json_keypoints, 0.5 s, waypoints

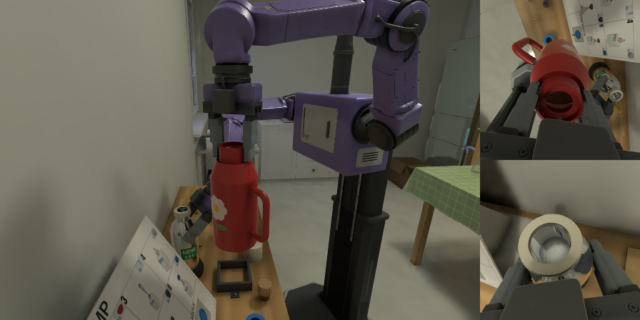R 633 109 147, 71 13 -69, 17 -99 -1, 75. L 552 323 430, 0 0 -100, 73 -68 0, 53. Base. Camera 694 763 564, -32 -90 -31, -94 34 -1
{"right": {"points": [548.1, 94.2, 229.6, 625.3, 156.2, 146.9, 641.5, 62.6, 146.4]}, "left": {"points": [551.2, 323.4, 549.7, 578.3, 298.5, 429.8, 524.7, 348.1, 429.6]}, "base": [0.0, 0.0, 0.000]}

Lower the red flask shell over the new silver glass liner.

{"right": {"points": [547.5, 93.8, 225.3, 625.6, 151.9, 142.6, 640.4, 66.1, 142.2]}, "left": {"points": [550.9, 323.3, 550.3, 574.4, 301.8, 430.3, 528.1, 344.8, 430.2]}, "base": [0.1, 0.0, 0.000]}
